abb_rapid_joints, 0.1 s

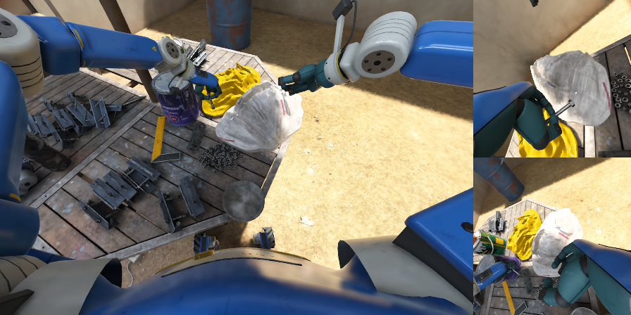R joints 76 92 -70 131 86 -45 140, 520 -148 343, 22 87 -44, 53 -48 -69, 13, tips 18 28 107, 18 67 108, 7 44 74. L joints 96 42 -112 71 -28 31 110, 683 58 185, 19 0 -98, -20 98 -3, 0, tips 18 -38 106, 19 -53 109, 7 -46 62. Torso joints 419. Camera 122 -6 635, 53 -4 -85, -7 -100 0
T_ROB_R: MoveAbsJ [76.3,91.8,-70.3,130.7,86.1,-45.1,140.4], vmax, fine, tool0;
T_ROB_R: g_MoveTo 12.5;
T_ROB_R: Set_thumb [17.6,27.7,106.9];
T_ROB_R: Set_index [17.7,66.6,107.9];
T_ROB_R: Set_middle [6.6,43.8,73.8];
T_ROB_L: MoveAbsJ [95.9,42.5,-111.8,70.9,-28.1,30.7,109.5], vmax, fine, tool0;
T_ROB_L: g_MoveTo 0.0;
T_ROB_L: Set_thumb [17.9,-37.8,106.5];
T_ROB_L: Set_index [18.8,-53.2,108.7];
T_ROB_L: Set_middle [6.7,-45.5,62.2];
Set_torso [419.5];

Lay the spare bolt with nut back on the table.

T_ROB_R: MoveAbsJ [76.3,91.9,-70.3,130.8,86.2,-45.1,140.3], vmax, fine, tool0;
T_ROB_R: g_MoveTo 12.2;
T_ROB_R: Set_thumb [17.1,27.0,106.7];
T_ROB_R: Set_index [17.8,66.5,107.9];
T_ROB_R: Set_middle [6.6,43.8,74.0];
T_ROB_L: MoveAbsJ [88.6,38.0,-110.2,64.0,-28.8,30.1,103.8], vmax, fine, tool0;
T_ROB_L: Set_thumb [19.9,-55.6,95.5];
T_ROB_L: Set_index [22.8,-36.7,96.2];
T_ROB_L: Set_middle [6.7,-45.6,62.3];
